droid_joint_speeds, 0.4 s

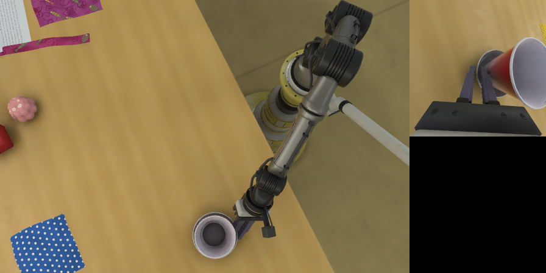R joints -38 -3 49 83 -2 13 150, 420 325 35, 48 36 -80, 85 -41 33, 14. Camera 475 240 1125, -9 -17 -98, -90 43 0

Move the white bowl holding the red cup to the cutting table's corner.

[-0.01, -0.23, -0.06, 0.15, 0.01, 0.13, 0.00, 0.83]
